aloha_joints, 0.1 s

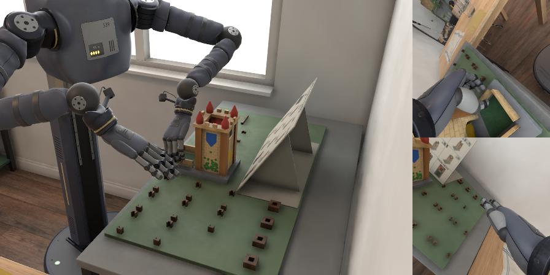R joints 49 58 -49 110 65 -65 13, 541 -240 215, 0 1 -100, 86 50 1, 29, tips 56 104 74, 27 143 97, 4 154 102, -17 145 98, -40 123 86. L joints 67 45 -104 121 45 -40 4, 387 65 65, 18 8 -98, -13 99 6, 24, tips 15 -27 125, 21 -66 125, 4 -66 125, -12 -67 121, -27 -69 110. Torso joints 765. Base. Camera 1214 -785 784, -56 68 -48, 76 65 2
[1.163, 0.784, -1.815, 2.104, 0.791, -0.701, 0.069, 0.25, 0.015, -0.027, 0.125, 0.021, -0.066, 0.125, 0.004, -0.066, 0.125, -0.012, -0.067, 0.121, -0.027, -0.069, 0.110, 0.863, 1.020, -0.851, 1.923, 1.129, -1.132, 0.233, 0.31, 0.056, 0.104, 0.074, 0.027, 0.143, 0.097, 0.004, 0.154, 0.102, -0.017, 0.145, 0.098, -0.040, 0.123, 0.086, 0.765, 0.000, 0.000, 0.000]

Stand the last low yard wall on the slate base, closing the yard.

[1.226, 0.805, -1.792, 2.167, 0.860, -0.750, 0.067, 0.67, 0.015, -0.006, 0.125, 0.021, -0.088, 0.125, 0.004, -0.088, 0.125, -0.012, -0.085, 0.122, -0.028, -0.090, 0.109, 0.863, 1.021, -0.851, 1.924, 1.130, -1.131, 0.234, 0.31, 0.056, 0.104, 0.074, 0.027, 0.143, 0.097, 0.004, 0.153, 0.102, -0.017, 0.144, 0.098, -0.040, 0.122, 0.086, 0.765, 0.000, 0.000, 0.000]
